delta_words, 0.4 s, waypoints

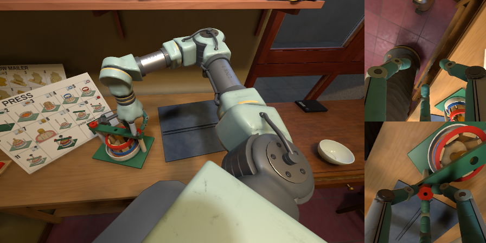R -180 420 354, 0 100 -1, -24 1 97, 26, tips 0 -21 146, 19 10 146, -17 10 146. L -530 367 -11, 0 100 0, -86 0 51, 60, tips 0 38 147, 33 -19 147, -33 -19 146. Base. Head -49 46. Camera 586, 0 72 69, 100 0 0

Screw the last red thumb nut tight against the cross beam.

R left 1 cw 58 close 15t500511496i484492492m515491492 L right 0 close 1t500500500i500500500m500500500 B500500500
